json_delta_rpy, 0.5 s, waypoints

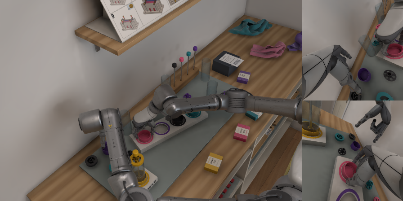R 710 114 57, 0 0 -100, 64 77 0, 35, tips 13 15 134, 17 83 135, 7 49 68, -11 47 60. L 804 256 130, 0 0 -100, -76 65 -1, 72, tips 9 9 133, 17 -111 135, 7 -47 80, -11 -44 71. Base. Camera 92 701 1084, 50 -52 -69, -76 -64 -6

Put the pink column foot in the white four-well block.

{"right": {"position": {"x": 0.4, "y": -1.7, "z": 16.5}, "rotation": {"roll": -0.1, "pitch": 0.1, "yaw": -0.5}, "grip": 0.37, "thumb": {"thumb_x": -0.3, "thumb_y": -2.7, "thumb_z": 0.0}, "index": {"index_x": -0.1, "index_y": 2.1, "index_z": 0.1}, "middle": {"middle_x": 0.0, "middle_y": -0.3, "middle_z": 0.6}, "ring": {"ring_x": 0.0, "ring_y": -0.6, "ring_z": 0.1}}, "left": {"position": {"x": 1.0, "y": -1.8, "z": -52.2}, "rotation": {"roll": 0.2, "pitch": 0.4, "yaw": -8.5}, "grip": 0.48, "thumb": {"thumb_x": 2.6, "thumb_y": -13.1, "thumb_z": 1.0}, "index": {"index_x": 0.1, "index_y": 15.3, "index_z": 1.3}, "middle": {"middle_x": 0.0, "middle_y": 0.0, "middle_z": -0.1}}, "base": {"forward": 0.0, "left": -0.1, "turn_left": 0.0}}
